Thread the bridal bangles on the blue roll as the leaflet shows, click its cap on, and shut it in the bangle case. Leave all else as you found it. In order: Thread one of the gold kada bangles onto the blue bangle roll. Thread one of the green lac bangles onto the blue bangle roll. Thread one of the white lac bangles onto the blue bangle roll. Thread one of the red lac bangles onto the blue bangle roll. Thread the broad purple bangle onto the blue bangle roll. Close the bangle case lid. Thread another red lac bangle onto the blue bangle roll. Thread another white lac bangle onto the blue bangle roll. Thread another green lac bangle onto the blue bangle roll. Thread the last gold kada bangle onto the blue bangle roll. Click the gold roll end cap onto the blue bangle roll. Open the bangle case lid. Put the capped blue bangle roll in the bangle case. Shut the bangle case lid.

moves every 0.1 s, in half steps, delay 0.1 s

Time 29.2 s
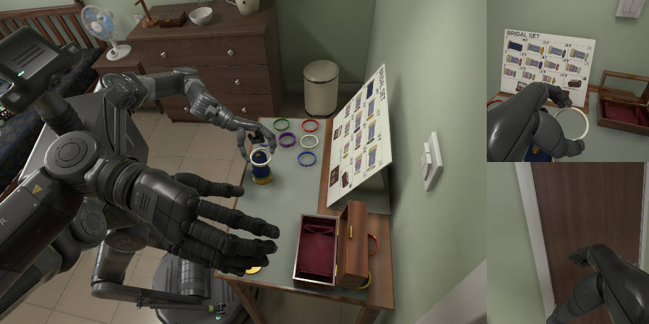C550 R485580296583556509538457418096t515488623i521606624m504606625r487607622l472604602e386579254 L478675404523575438404508473063t516493625i524416625m506413625r490460564l479460558e411665495

L484518570500496500500
L489564555500496500500
L492584535e444502517
L496578521500498500500e462508507
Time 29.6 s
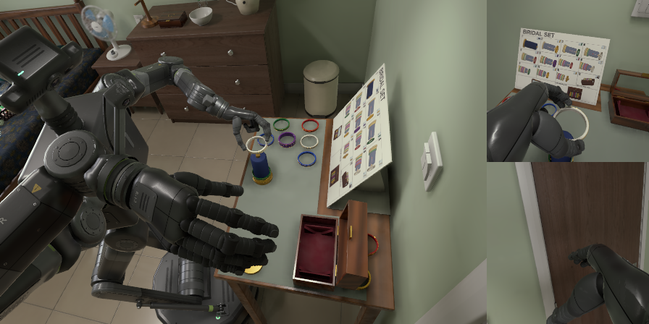C550 R485580296583556509538457418096t515488623i521606624m504606625r487607622l472604602e386579254 L475680417525575439405508471063t516493625i524416625m506413625r490460564l479460558e398657505

L499558513500498500500
L500532507
L501514503
hold
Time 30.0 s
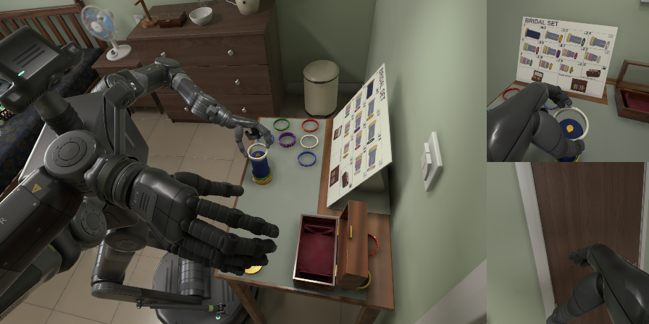C550 R485580296583556509538457418096t515488623i521606624m504606625r487607622l472604602e386579254 L474690419526575439405508470063t516493625i524416625m506413625r490460564l479460558e392659506

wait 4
L503498499
hold
hold
hold
